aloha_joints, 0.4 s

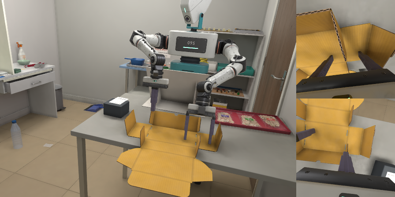R joints 97 16 -114 64 100 -67 -135, 606 -120 106, 15 1 -99, 2 -100 -1, 0. L joints 78 13 -102 50 70 -54 -130, 689 131 18, 43 2 -90, -4 100 0, 105. Torso joints 389. Base. Camera 1628 119 531, -91 -24 -33, -28 96 6
[1.358, 0.220, -1.773, 0.876, 1.217, -0.939, -2.262, 0.82, 1.689, 0.281, -1.996, 1.121, 1.747, -1.162, -2.349, 0.00, 0.389, 0.000, 0.000, 0.000]

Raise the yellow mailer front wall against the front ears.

[1.353, 0.264, -1.807, 0.975, 1.130, -0.896, -2.167, 0.82, 1.619, 0.205, -1.971, 0.920, 1.762, -1.178, -2.465, 0.00, 0.387, 0.000, 0.000, 0.000]
